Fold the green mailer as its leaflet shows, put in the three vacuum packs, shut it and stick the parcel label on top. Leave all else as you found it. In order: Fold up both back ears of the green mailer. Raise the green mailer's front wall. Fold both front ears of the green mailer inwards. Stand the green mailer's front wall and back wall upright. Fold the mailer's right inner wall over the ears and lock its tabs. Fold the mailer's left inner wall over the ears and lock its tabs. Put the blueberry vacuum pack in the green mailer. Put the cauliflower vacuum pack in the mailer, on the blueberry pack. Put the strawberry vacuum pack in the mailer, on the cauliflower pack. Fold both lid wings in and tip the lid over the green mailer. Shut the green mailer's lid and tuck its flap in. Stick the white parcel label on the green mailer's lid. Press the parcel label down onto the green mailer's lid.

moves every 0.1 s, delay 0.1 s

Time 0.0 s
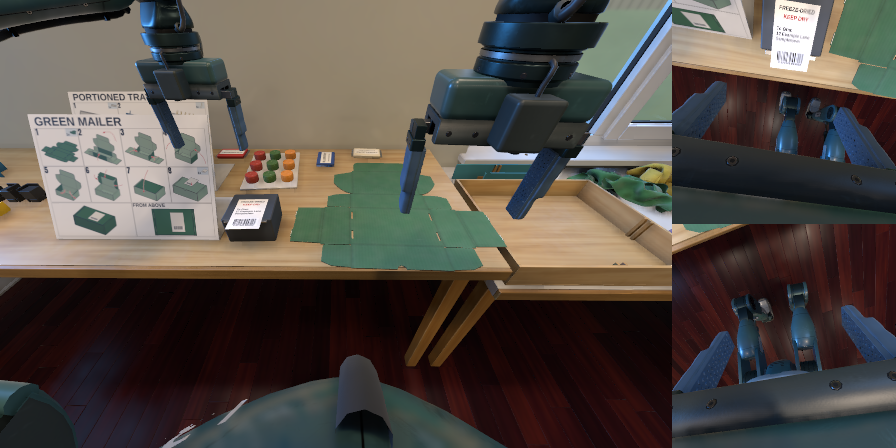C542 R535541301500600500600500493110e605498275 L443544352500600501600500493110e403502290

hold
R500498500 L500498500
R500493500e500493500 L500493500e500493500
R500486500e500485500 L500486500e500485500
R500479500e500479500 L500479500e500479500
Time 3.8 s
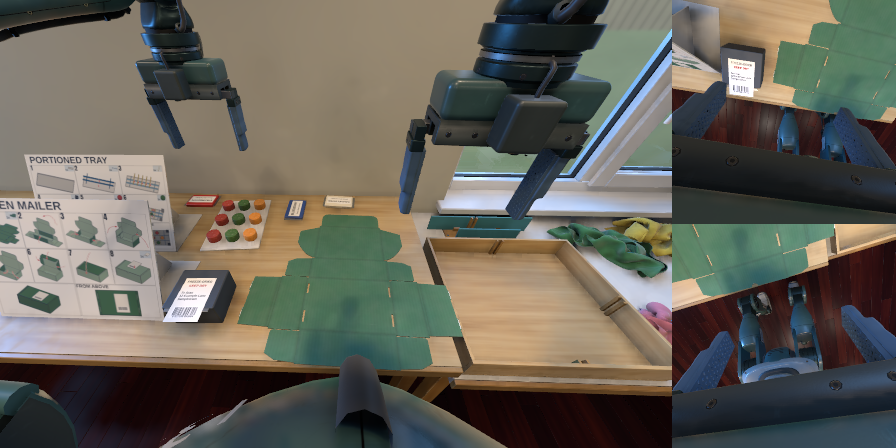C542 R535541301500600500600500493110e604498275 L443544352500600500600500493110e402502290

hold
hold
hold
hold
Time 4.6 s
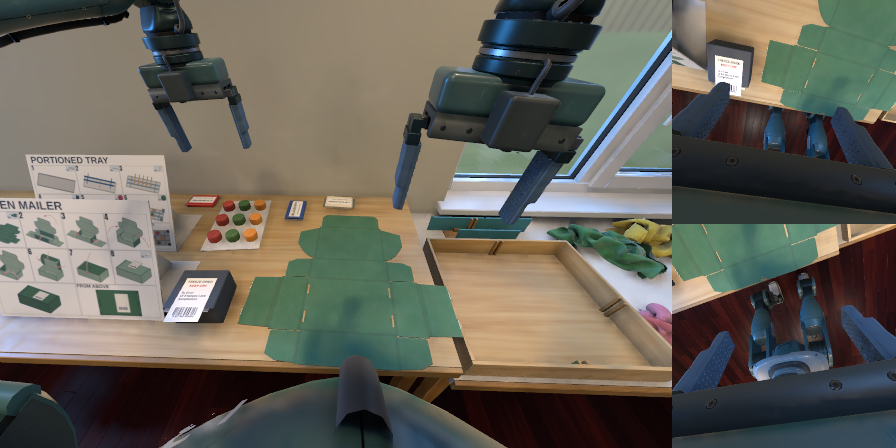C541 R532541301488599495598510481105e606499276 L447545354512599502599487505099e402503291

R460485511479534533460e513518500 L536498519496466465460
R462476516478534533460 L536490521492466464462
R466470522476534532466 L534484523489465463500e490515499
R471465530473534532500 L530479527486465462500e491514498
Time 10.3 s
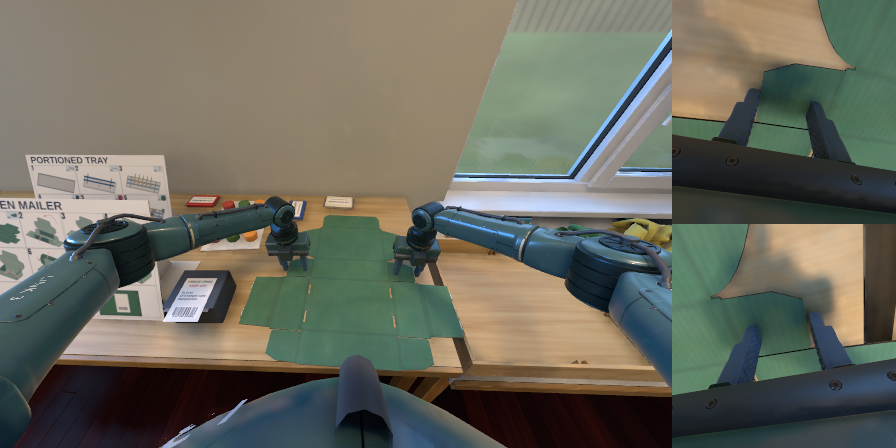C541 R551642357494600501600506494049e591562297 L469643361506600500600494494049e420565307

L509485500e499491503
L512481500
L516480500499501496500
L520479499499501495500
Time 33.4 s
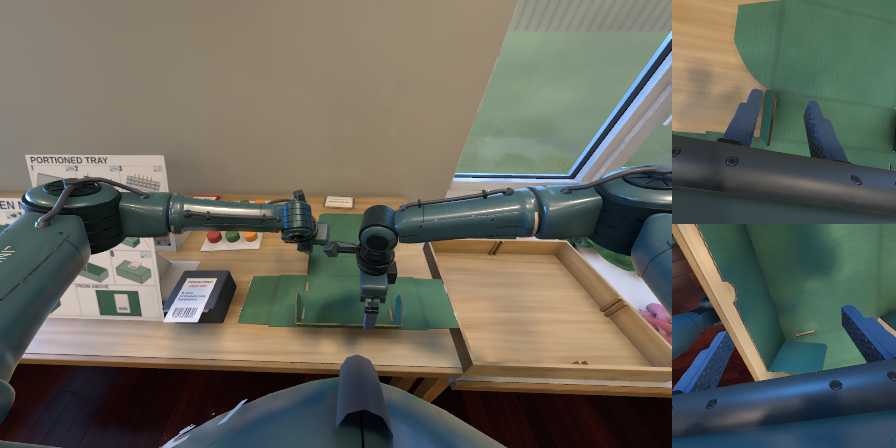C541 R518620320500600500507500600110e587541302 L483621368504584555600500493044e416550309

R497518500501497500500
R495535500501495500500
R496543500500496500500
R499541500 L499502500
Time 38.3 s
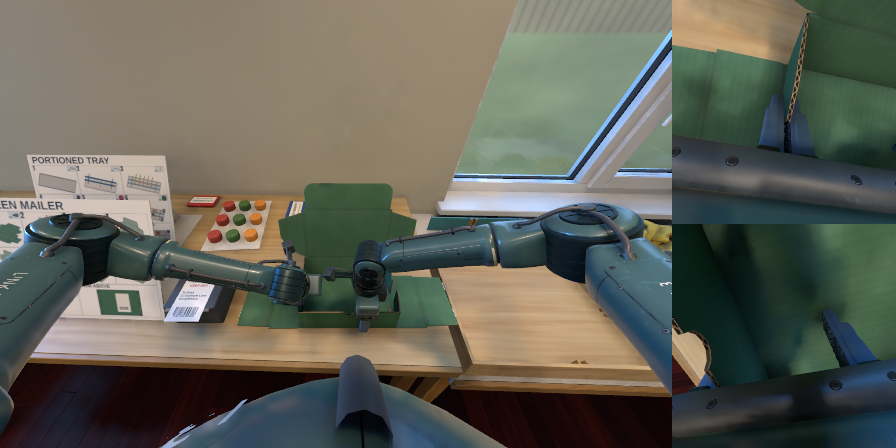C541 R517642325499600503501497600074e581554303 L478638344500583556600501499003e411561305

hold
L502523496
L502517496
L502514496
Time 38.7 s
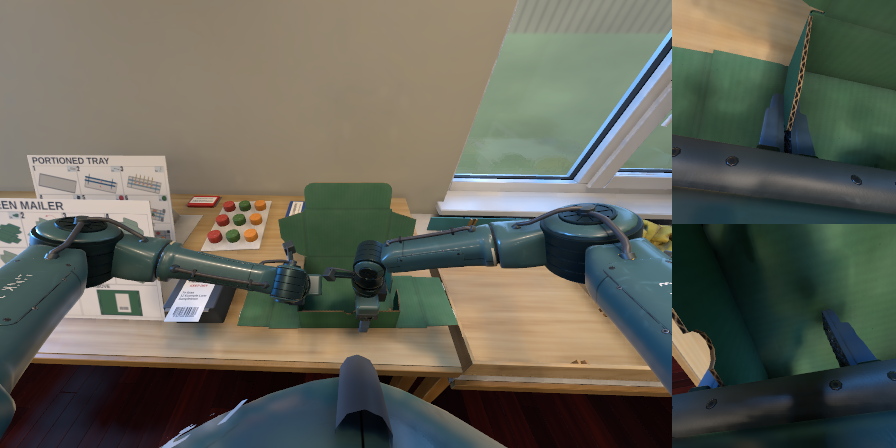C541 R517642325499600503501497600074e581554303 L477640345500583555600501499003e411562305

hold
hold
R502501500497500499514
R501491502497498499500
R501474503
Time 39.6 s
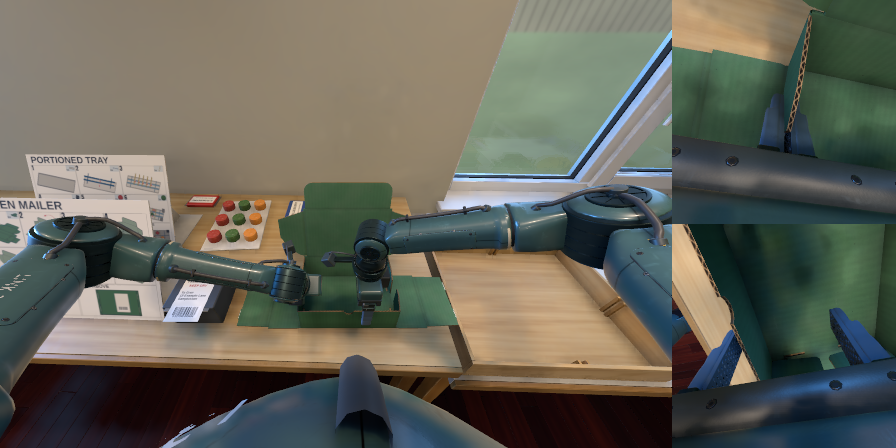C541 R517628325500600501499499600088e584546303 L478640345500584555600501499003e411562304

R537477510499540500460
R547486512499550500460
R548490512499551500461e533493482
R549497512499546501500e534495479
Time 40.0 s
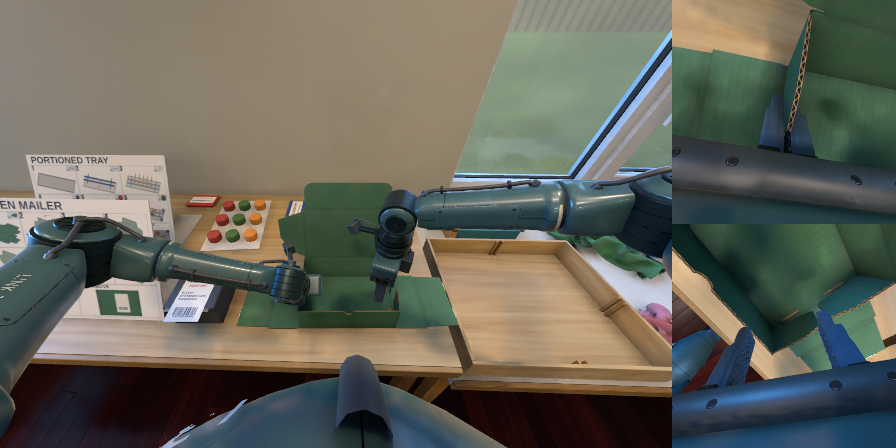C541 R530616328500600501545500589060e595539298 L477640345500584555600501499003e411562304

R550504511498539503500e533499477
R550512509498535505500
R550518508498532505500
R549521507497531505500
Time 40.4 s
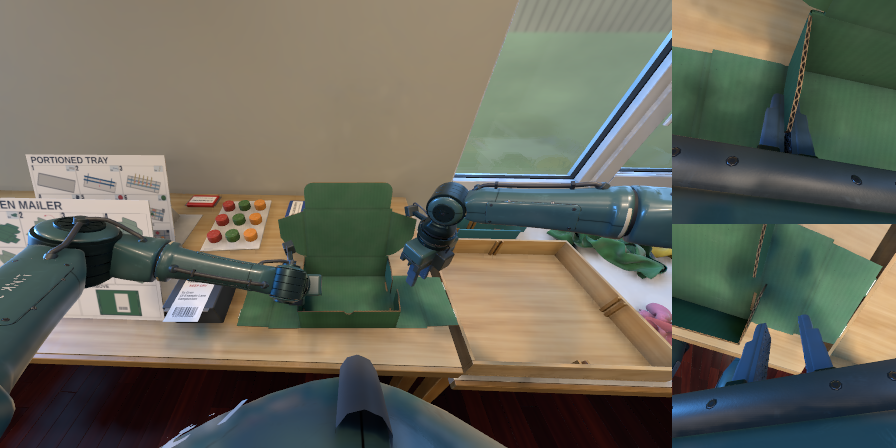C541 R550616333495600500587505548030e609538289 L478640345500584555600501499003e411561304

R546522507497530505500
R539526506498524504500
R530531505499517503500
R518538503500509501500e500515498
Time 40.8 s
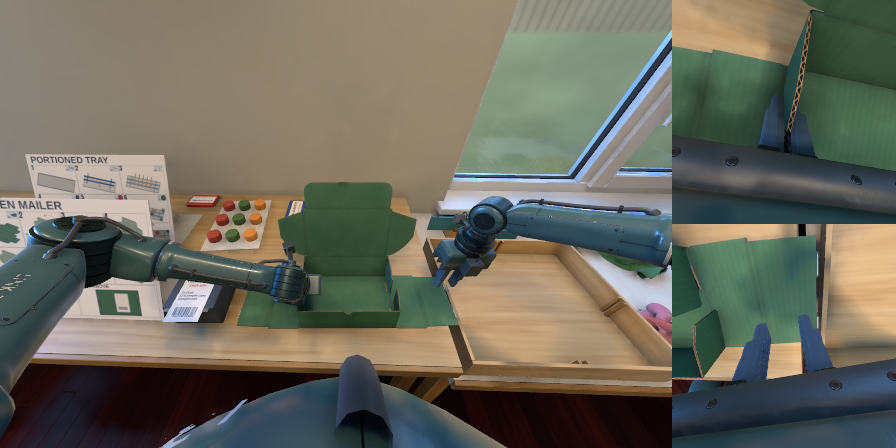C541 R568625335487599499599513509030e618544280 L477640345500584555600501499003e411561304

R508541502500503500500e495515503
R501533501e492513507
R498521501
R495509501
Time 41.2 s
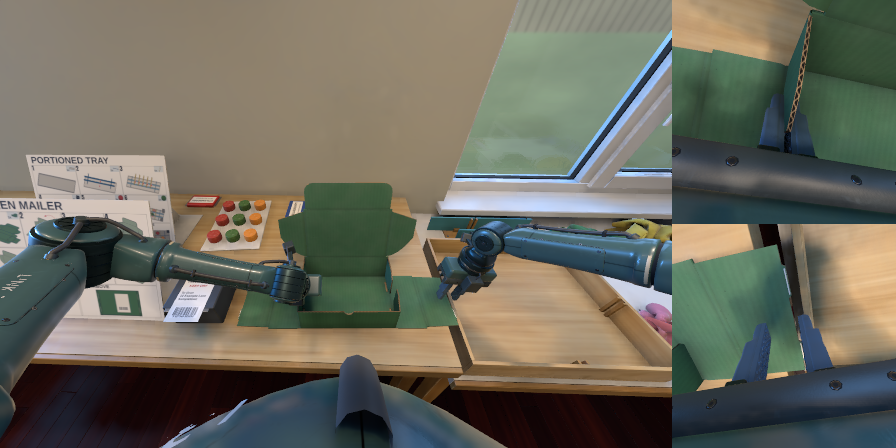C541 R573640336486599500599514500030e616551281 L478640344500584555600501499003e411562304

R492504500
R491501501
R490499501
R490494501
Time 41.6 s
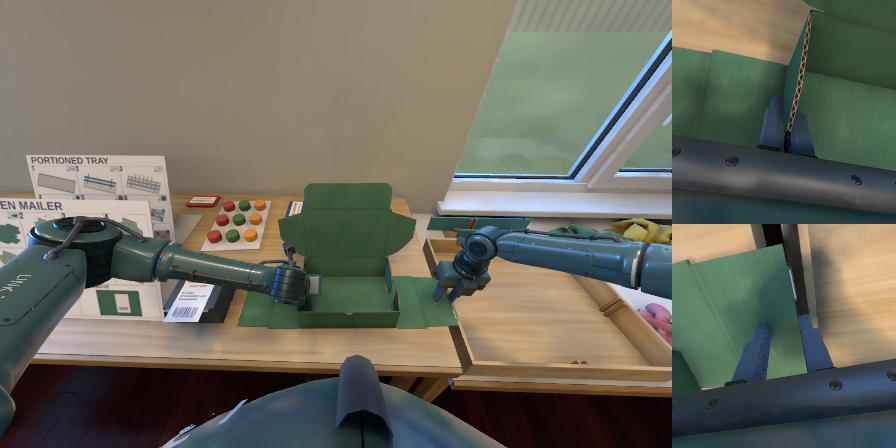C541 R571643336487599500599513500031e615552282 L477640345500584555600501499003e411562304

R489488501
R487482501
R485480501
R481479501
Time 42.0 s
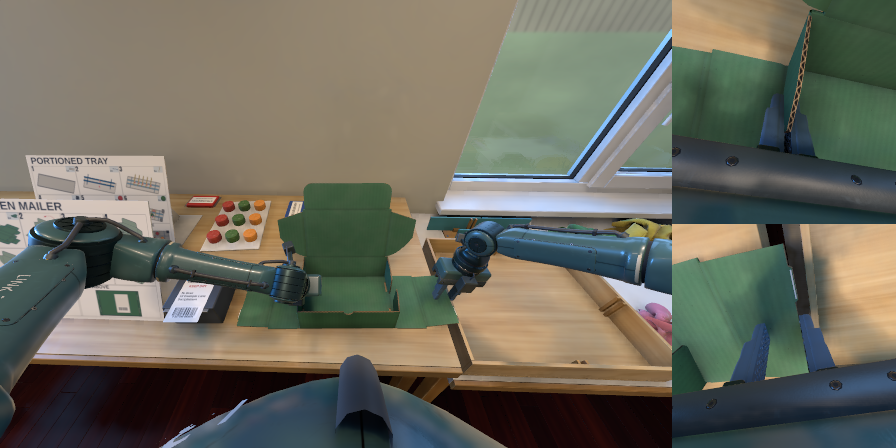C541 R570638336489599500599511500032e615550282 L477640345500584555600501499003e410562304

R478480502
R476483502
R476487501e496493505
R479490501500500502500e495493506
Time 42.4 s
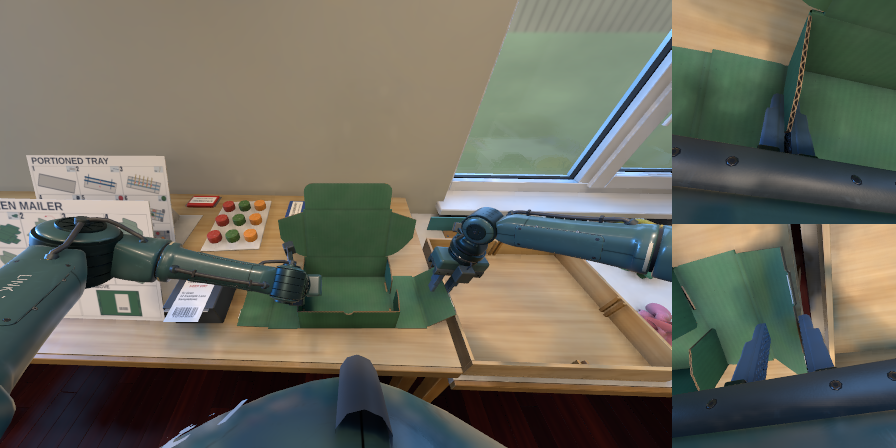C541 R565630336488599500599512501030e615547283 L478640345500584555600501499003e411562304

R481491501
R487495501
hold
hold
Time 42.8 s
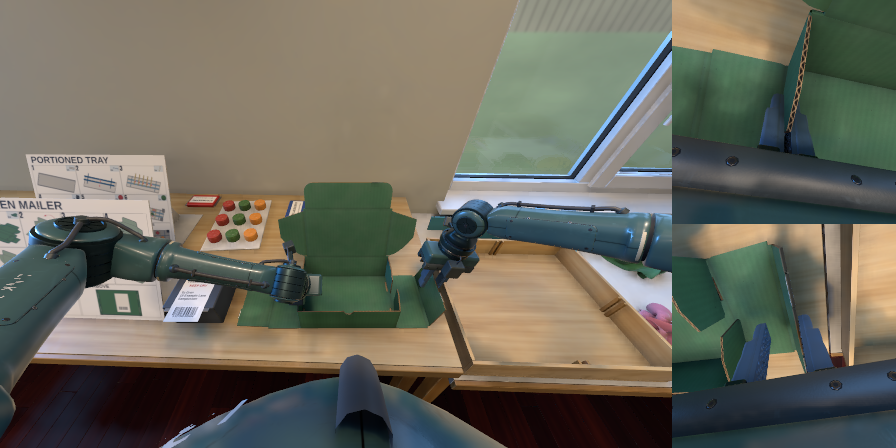C541 R558626336487599500599513501030e613544285 L478640344500584555600501499003e411562304

hold
R503492501500500501470
R510485501
R527493501
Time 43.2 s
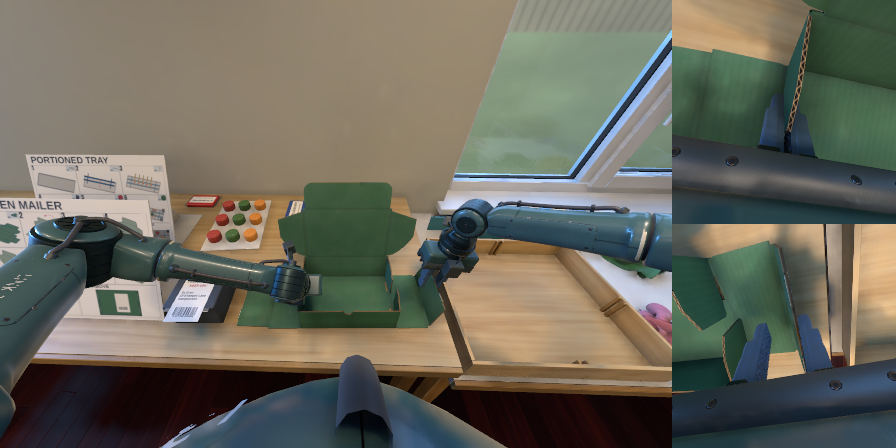C541 R558625336486599500599514501025e614544284 L478640344500584555600501499003e411562304

R542509501499500500500
R546526500
R538536500e505512493
R520539500
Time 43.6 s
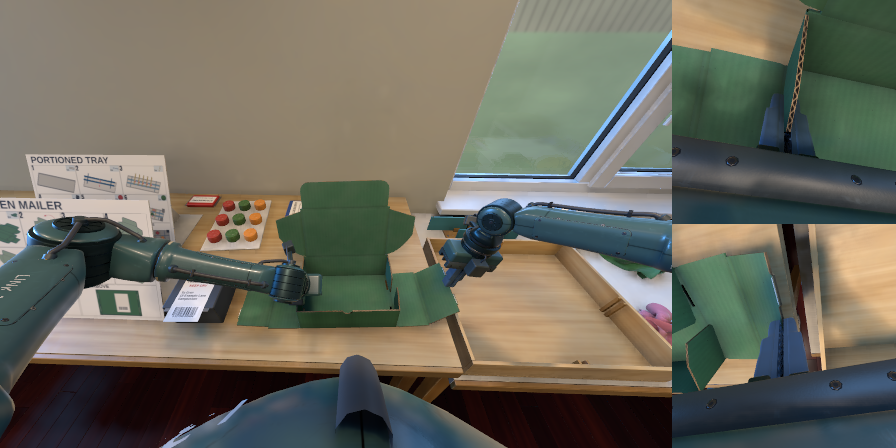C541 R572626336485599500599515501000e619545278 L478640344501584555600500499003e411562304

R504534501
R492519501
R487501501500500500514
R485484501502500502500 L500513497
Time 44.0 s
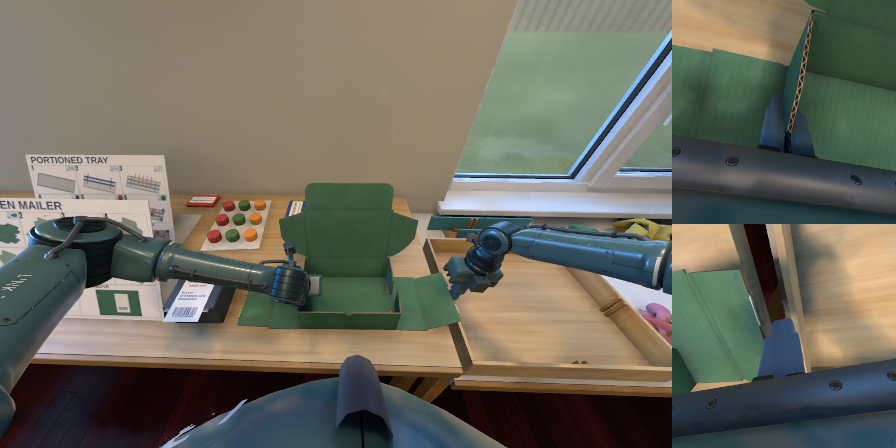C541 R576639336485599500599515500000e618550279 L478640344501584555600500498003e411562304

R485474502504501504528
R481469502506501507500
R481467503508502509526
R477467503510502510500e511489486
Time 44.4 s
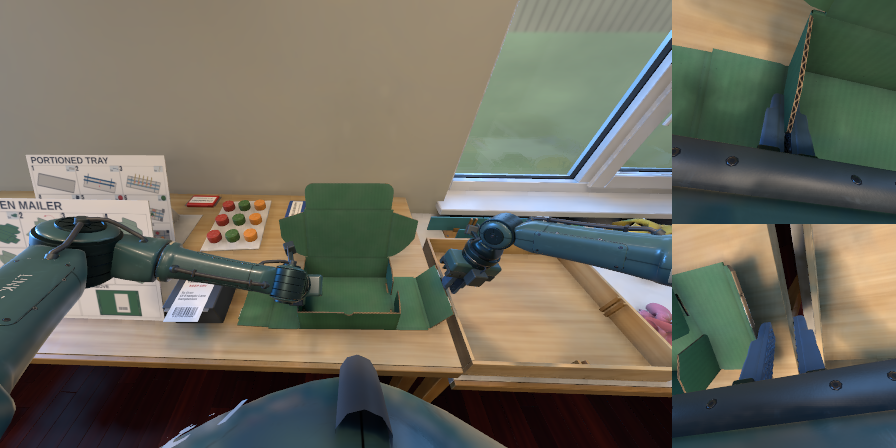C541 R570630336480598505598520500025e620547277 L478640344501584555600500498003e411562304

R472470503510503511522
R467476503509503512500
R466483503508503513517
R464491503508504513500
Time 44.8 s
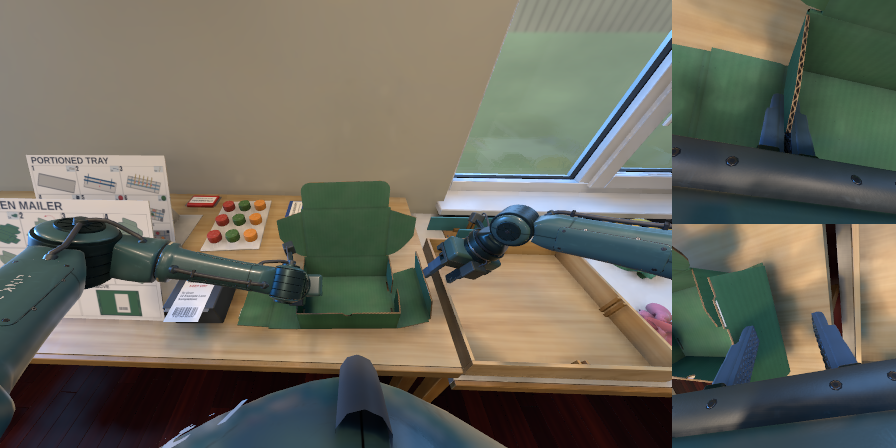C541 R559618337466592520594534500056e624544272 L478640344501584555600499498003e411562304

R464496503509504512500 L500512497
R463501503509504510500e495508506
R463505503508505508500e492507511
R466511503508505505500e489514513
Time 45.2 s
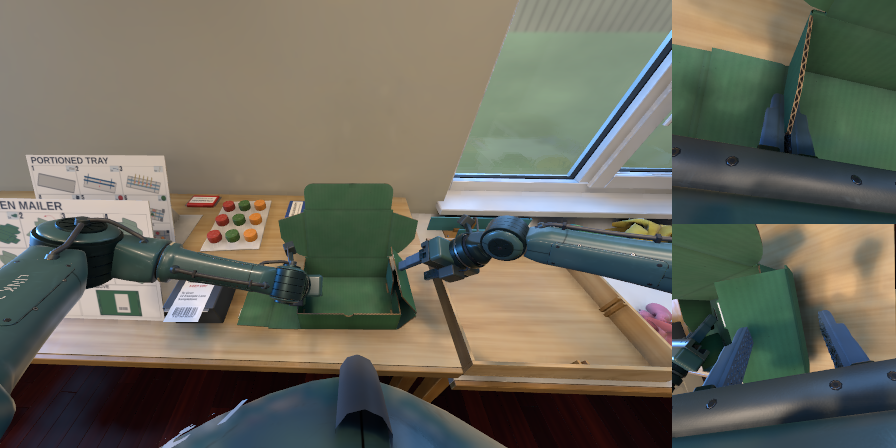C541 R544615338453582533587549501068e623547272 L478641344501584555600500498003e411562304

R470517503508504502500e488521512
R476521502507504500500
R482523501506504499500
R489523500506504494500
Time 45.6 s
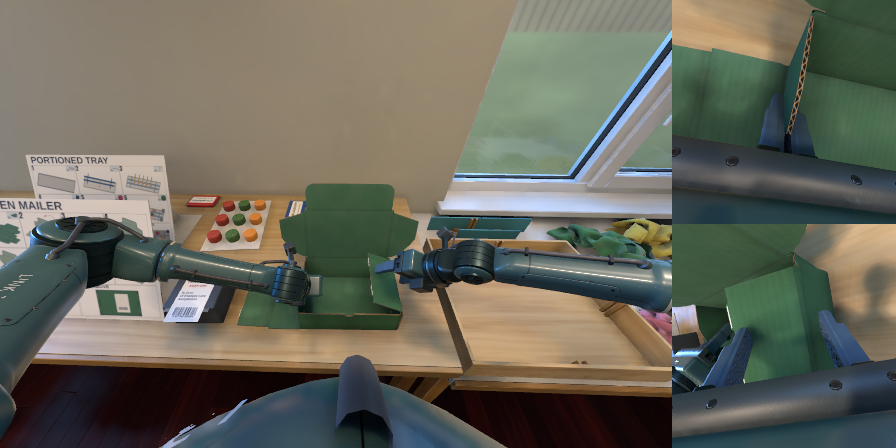C541 R532620338452575545585553501068e619554277 L478640344500584554600501498003e411562304

R491523499505503488484
R492521500503501482500
R492517500500499478470e473505526
R493512500499499478500e472498528
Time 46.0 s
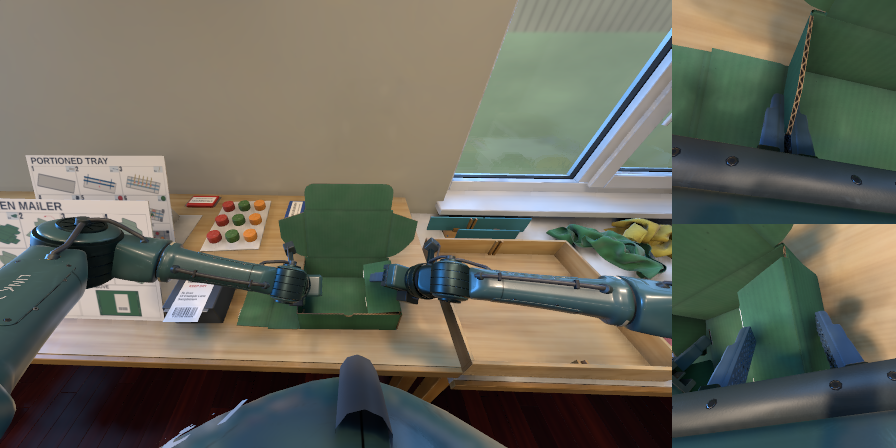C541 R530627339469578554593537500057e613562281 L477641344500584554600501499003e411562305

R494509499498498481490
R497508499498498484490
R501507499498498487470
R504507500499499493500
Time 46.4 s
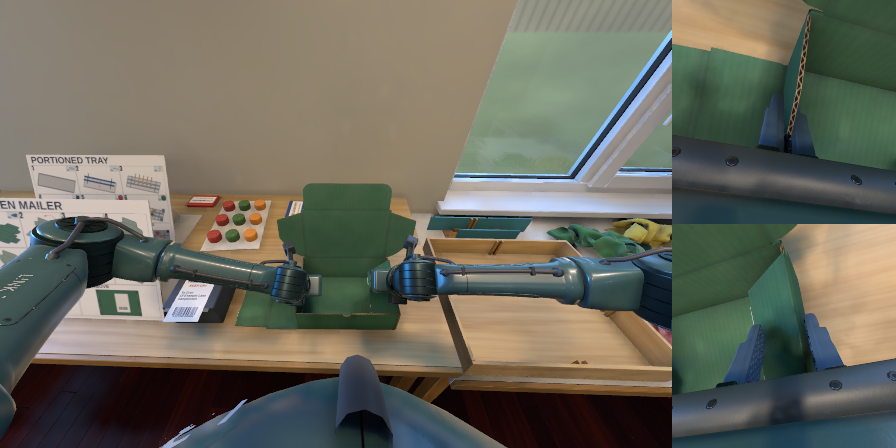C541 R531629339495584554600506500039e603560290 L477640344499584554600502500003e411562305

R506507500
R509508500
R511509500
hold
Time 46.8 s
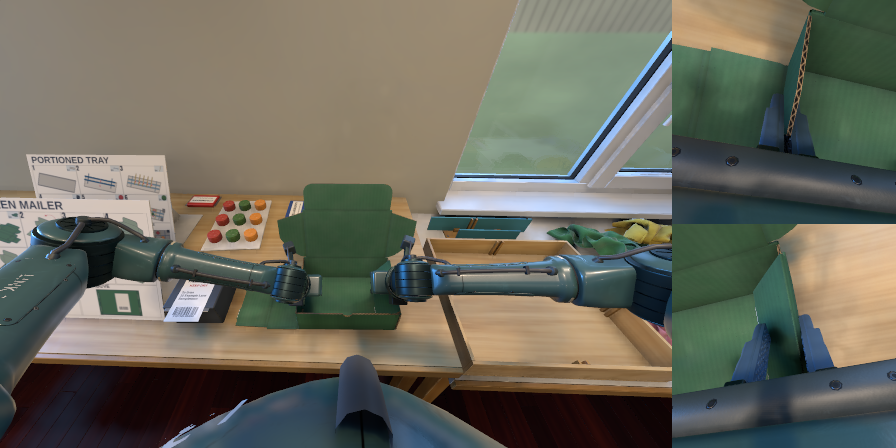C541 R533630339498584554600503501030e603560290 L477640344499584554600501499003e411562305

R510509500
hold
hold
R508506500
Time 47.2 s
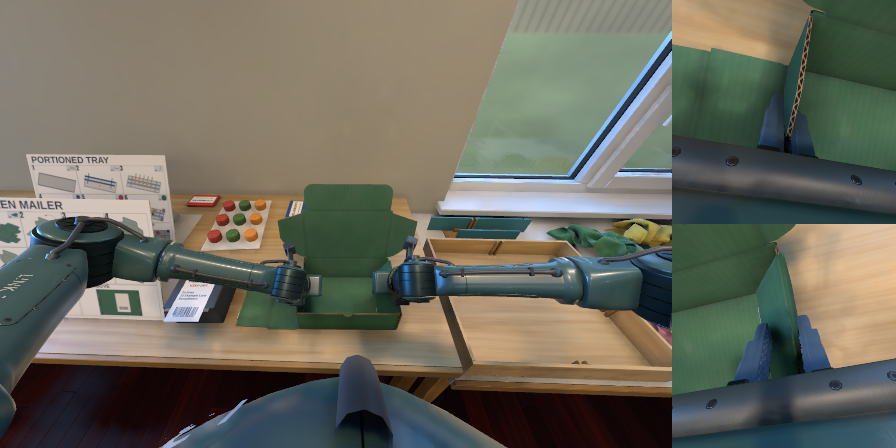C541 R534630339497584554600503501027e604560290 L478641344500584554600501499003e411562305

R508504500
hold
R507503501
R506503501
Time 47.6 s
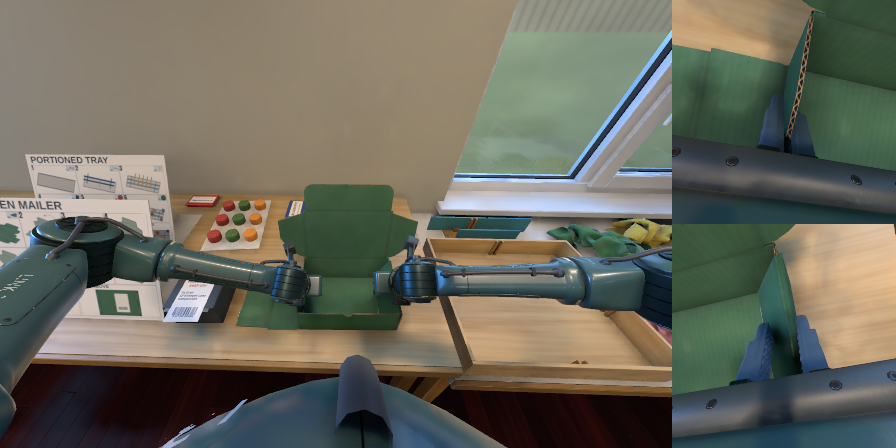C541 R534630338497584554600503501024e604560289 L478641344500584554600501499003e411562304

hold
hold
hold
hold
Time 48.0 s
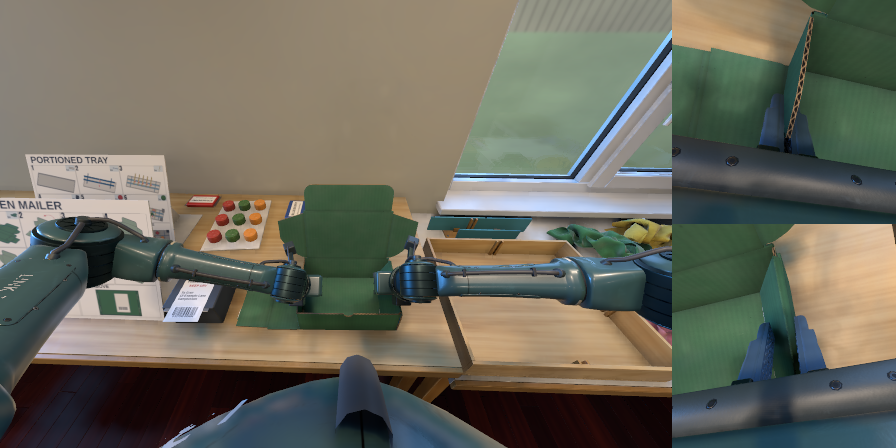C541 R534630338497584554600503500022e604560289 L478641344500584554600501499003e411562304

hold
hold
hold
hold
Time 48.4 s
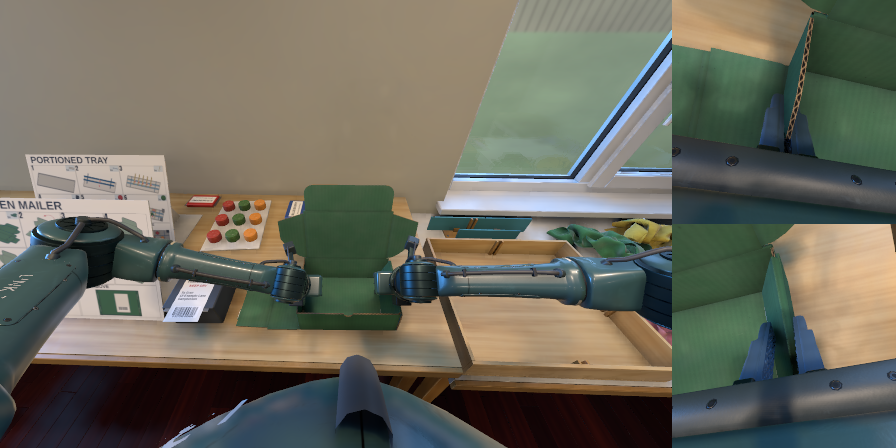C541 R535630338498584554600502500020e604560289 L478641344500584554600501499003e411562304

hold
hold
hold
hold
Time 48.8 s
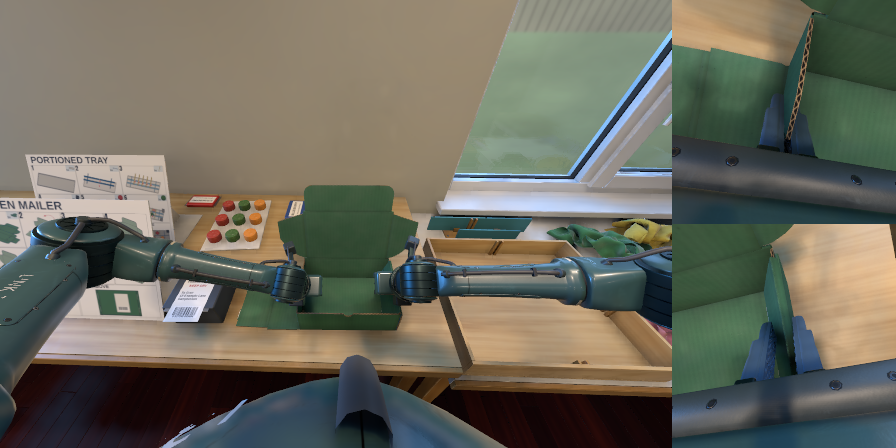C541 R535630338498584554600502500018e604560289 L478641344500584553600501499003e411562304

hold
hold
hold
hold
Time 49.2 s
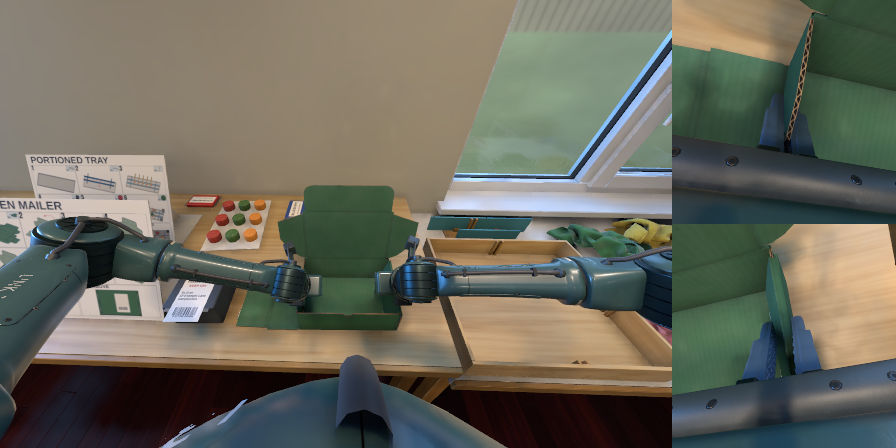C541 R535630338498584554600502500016e604560289 L478641344500585553600501499003e411562304

hold
hold
R501503501498500499492
hold
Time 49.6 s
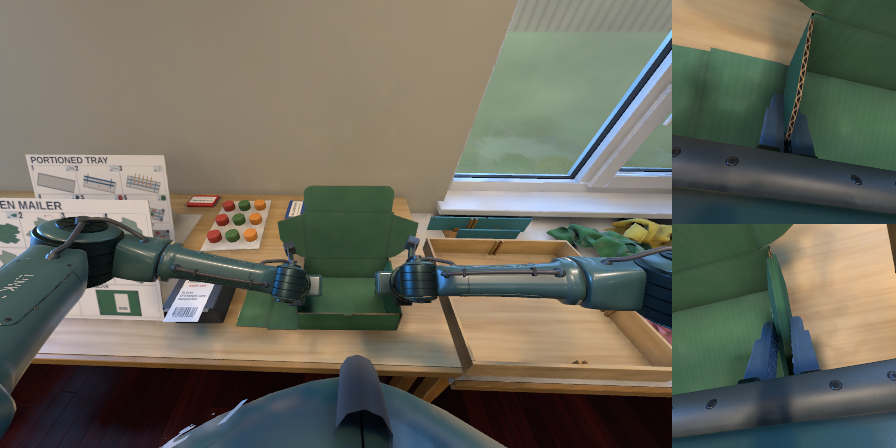C541 R535630338499584554600501500015e604560289 L478641344500585553600501499003e411562304

R501503501499499499504
hold
hold
hold
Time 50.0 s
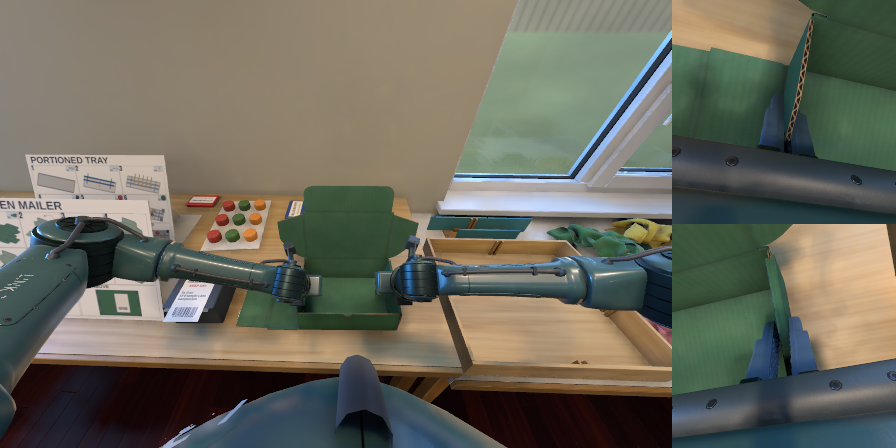C541 R535630338499584554600501500012e604560289 L478641344500585553600501499003e411562304

R500508501
R500513501
R500517501e495505502
R500520501
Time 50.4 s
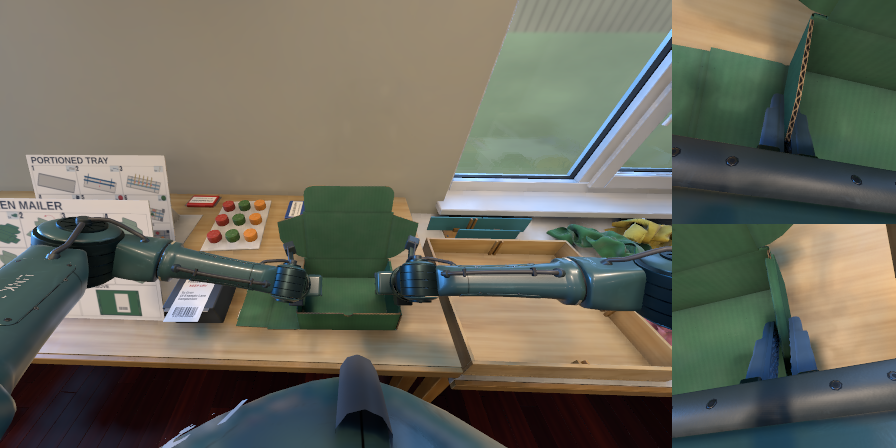C541 R535630339499584554600501500013e604560290 L477641344500585553600501499003e411562305

R500521500
R500523499
R501525498
R501524497
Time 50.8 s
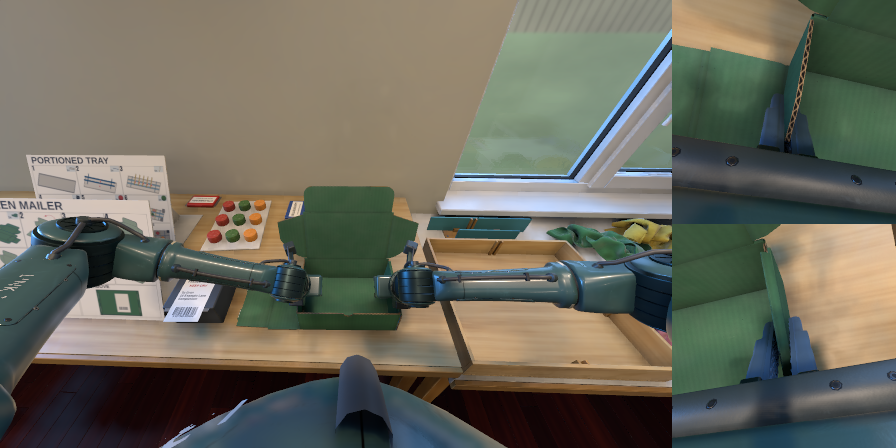C541 R536634339500584555600500500012e603562290 L478641344500585553600501499003e411562305

R501520497
R501519497
hold
hold
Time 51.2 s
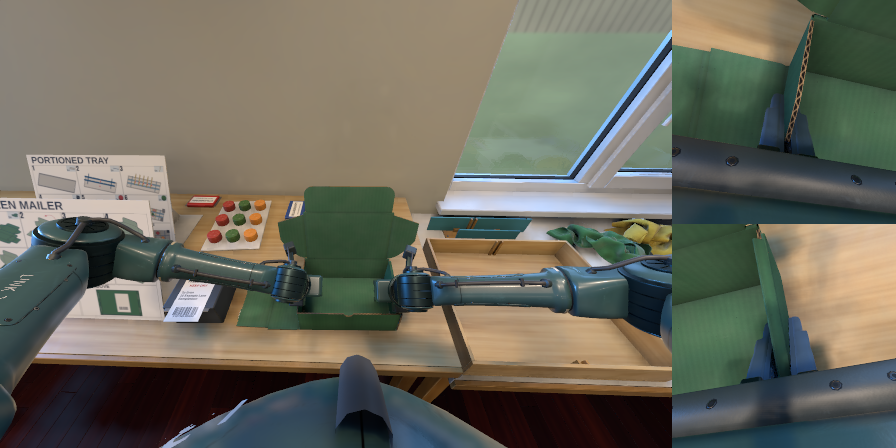C541 R536637339500584554600501500012e603564289 L478641344500585553600501499003e411562305

hold
R502520497
R502523497
hold
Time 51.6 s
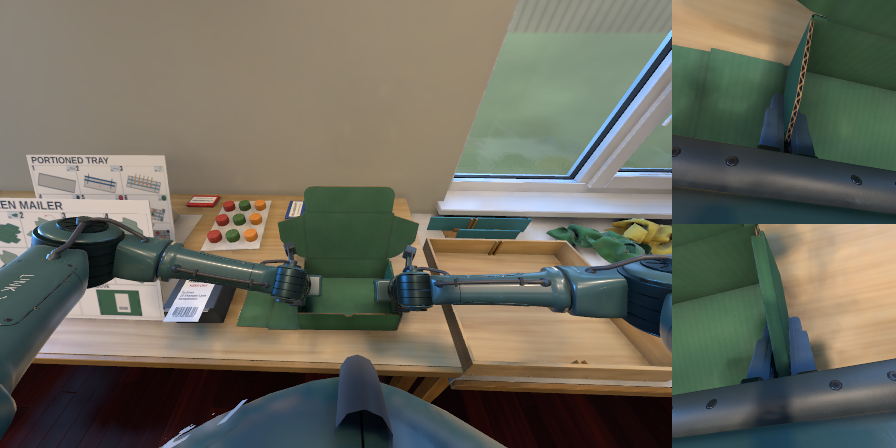C541 R536638339500585553600501500011e603564290 L478641344500585553600501499003e411562305

hold
hold
R502523498
R503524498
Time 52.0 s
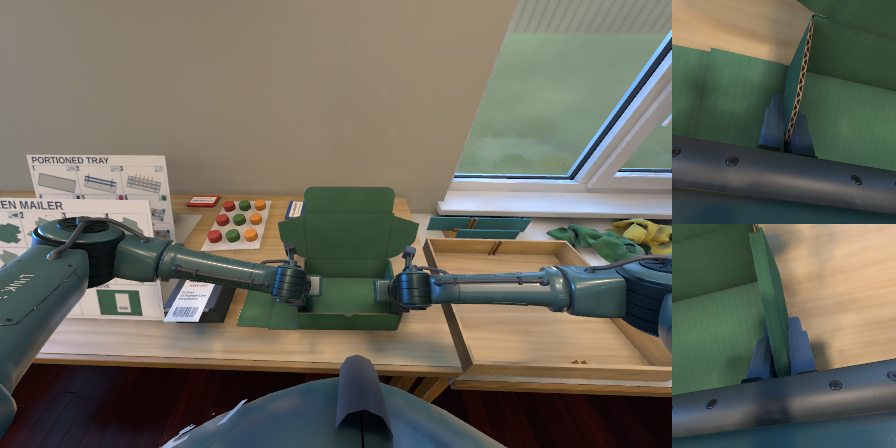C541 R536638339500585552600500500011e603564290 L478641345500585553600501499003e412562305

hold
hold
R503524498
R503525498
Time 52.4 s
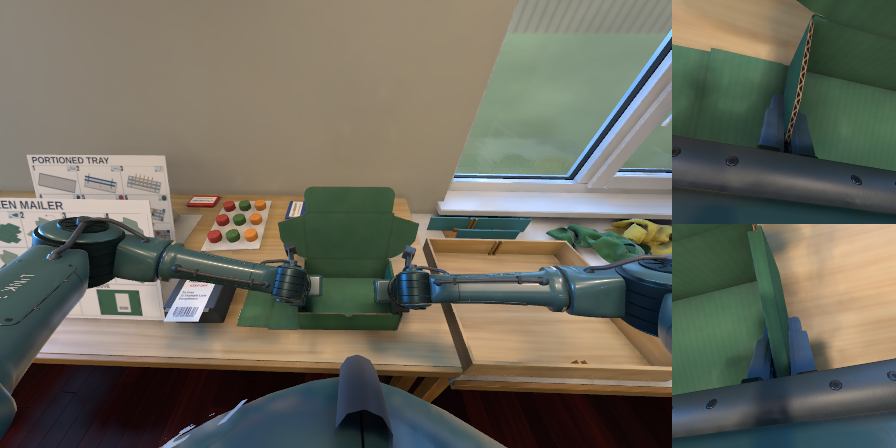C541 R536639339500586552600500500011e603564290 L478641345500585553600501499003e412562305

hold
hold
R502514499
R500505500502499500510e500500500
